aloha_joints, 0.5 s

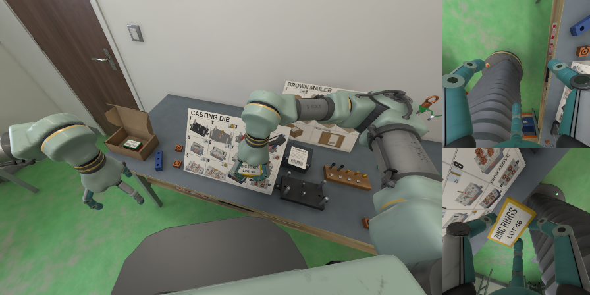R joints 88 38 -85 130 -127 115 69, 372 -141 212, 0 0 -100, -97 26 0, 52, tips 0 -45 147, 23 17 145, -22 18 145. L joints 98 59 -102 133 -121 101 42, 362 256 199, 0 0 -100, 100 0 0, 116, tips 0 66 147, 57 -33 147, -57 -33 146. Torso joints 418. Base. Head -8 48. Camera 103 -13 651, 66 -9 -74, -14 -99 0
[1.715, 1.032, -1.776, 2.326, -2.118, 1.756, 0.740, 0.82, 0.000, 0.066, 0.147, 0.057, -0.033, 0.147, -0.057, -0.033, 0.146, 1.531, 0.664, -1.491, 2.263, -2.222, 1.999, 1.201, 0.37, 0.000, -0.045, 0.147, 0.023, 0.017, 0.145, -0.022, 0.018, 0.145, 0.418, 0.000, 0.000, 0.000, -0.140, 0.836]

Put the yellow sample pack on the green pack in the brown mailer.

[1.715, 1.033, -1.776, 2.325, -2.117, 1.755, 0.738, 0.82, 0.000, 0.066, 0.146, 0.057, -0.033, 0.146, -0.057, -0.033, 0.146, 1.531, 0.662, -1.491, 2.262, -2.222, 2.000, 1.201, 0.26, 0.000, -0.031, 0.144, 0.018, 0.010, 0.143, -0.017, 0.009, 0.142, 0.418, 0.033, 0.119, -0.085, -0.139, 0.836]
